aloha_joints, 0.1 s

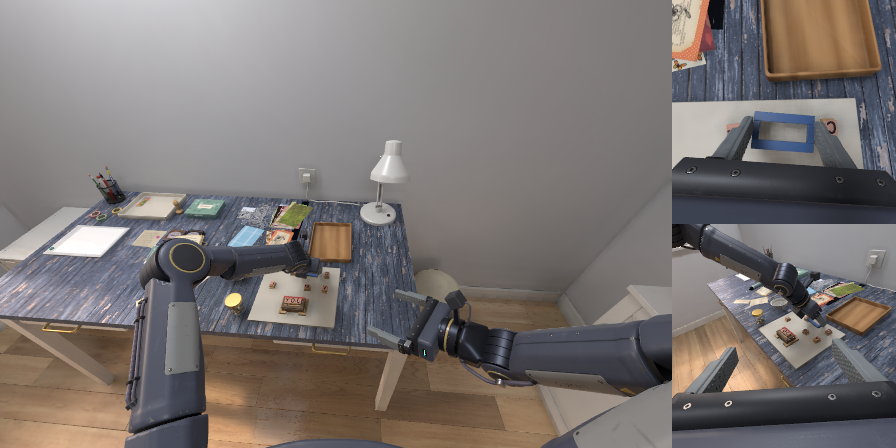R joints 19 12 -1 143 95 49 20, 378 -111 269, 56 76 -33, 79 -61 -6, 110. L joints 10 69 27 75 92 -32 53, 682 101 52, 51 -10 -85, -20 -98 0, 70. Torso joints 521. Camera 59 0 795, 76 1 -65, 1 -100 0
[0.179, 1.206, 0.466, 1.303, 1.600, -0.558, 0.918, 0.64, 0.325, 0.207, -0.010, 2.497, 1.652, 0.852, 0.351, 1.00, 0.521]

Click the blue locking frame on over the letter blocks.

[0.201, 1.057, 0.461, 1.524, 1.508, -0.568, 1.110, 0.55, 0.326, 0.211, -0.011, 2.498, 1.654, 0.853, 0.346, 1.00, 0.522]
